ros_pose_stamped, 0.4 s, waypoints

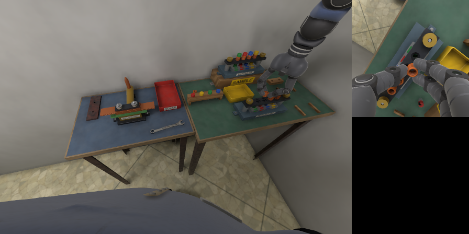R 669 -267 139, -1 1 -100, 51 86 0, 8, tips 0 -16 176, 15 15 178, -15 15 178. Base. Camera 126 14 555, 57 16 -80, 27 -96 -1
pose: {position: {x: 0.6690, y: -0.2668, z: 0.1390}, orientation: {x: -0.265, y: -0.964, z: -0.003, w: 0.005}}
gripper: {position: 0.0082}
thumb: {thumb_x: 0.0000, thumb_y: -0.0158, thumb_z: 0.1764}
index: {index_x: 0.0152, index_y: 0.0146, index_z: 0.1776}
middle: {middle_x: -0.0152, middle_y: 0.0153, middle_z: 0.1783}
base: {forward: 0.0000, left: 0.0000, turn_left: 0.000}

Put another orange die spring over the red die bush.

pose: {position: {x: 0.6761, y: -0.2816, z: 0.1192}, orientation: {x: -0.267, y: -0.964, z: 0.000, w: 0.002}}
gripper: {position: 0.0000}
thumb: {thumb_x: 0.0000, thumb_y: -0.0083, thumb_z: 0.1734}
index: {index_x: 0.0152, index_y: 0.0096, index_z: 0.1756}
middle: {middle_x: -0.0152, middle_y: 0.0083, middle_z: 0.1753}
